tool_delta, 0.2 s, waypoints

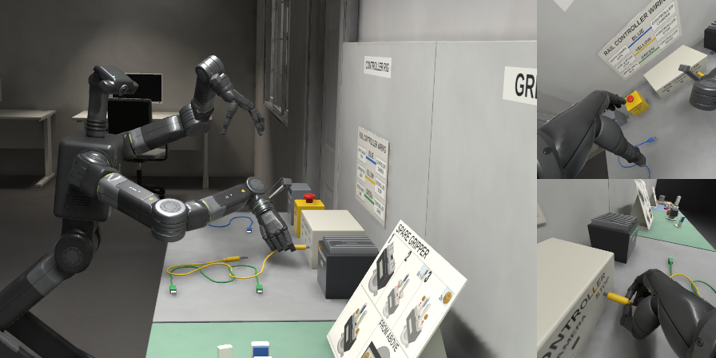R 85 586 2131, 52 85 0, 8 -5 -100, 0, tips 14 35 105, 18 57 108, 7 44 72, -10 40 64, -22 39 57. L -78 273 2421, 0 100 0, -100 0 -8, 96, tips 15 12 123, 21 -106 124, 4 -106 125, -13 -107 122, -28 -104 102. Base. Camera 1484, 0 17 98, 100 -2 0

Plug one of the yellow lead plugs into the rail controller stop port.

R511499504500501500500t505511495i503487494m500500497r500500497l501500499 L500500500 B500500500
